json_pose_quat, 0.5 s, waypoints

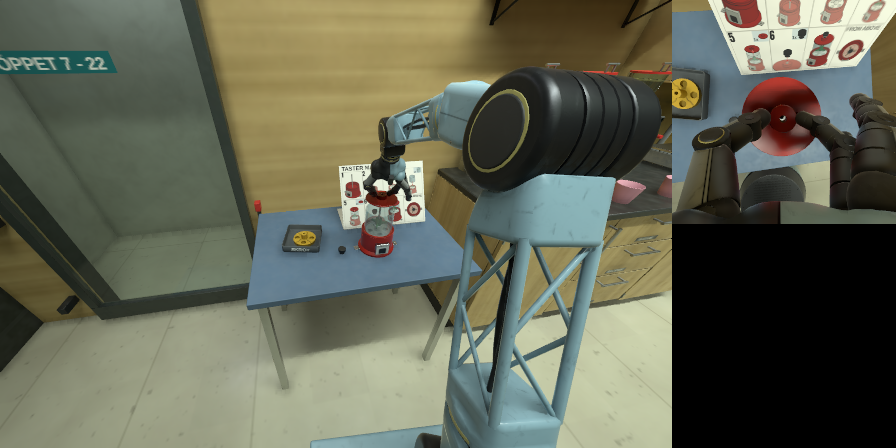R 823 -60 268, 40 -7 -91, -7 -100 5, 33, tips 0 -30 175, 30 94 177, 0 26 178, -30 94 176. Base. Head -6 35. Camera 28 195 701, 81 -8 -58, -10 -100 0
{"arm": {"position": [0.823, -0.060, 0.268], "rotation": [0.031, 0.977, -0.029, 0.208], "gripper": 0.033, "thumb": [0.000, -0.030, 0.175], "index": [0.030, 0.094, 0.177], "middle": [0.000, 0.026, 0.178], "ring": [-0.030, 0.094, 0.176]}, "base": [0.000, 0.000, 0.000], "head": [-0.096, 0.619]}

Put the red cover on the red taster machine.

{"arm": {"position": [0.822, -0.060, 0.260], "rotation": [0.029, 0.977, -0.027, 0.210], "gripper": 0.018, "thumb": [0.000, -0.019, 0.172], "middle": [0.000, 0.008, 0.172]}}
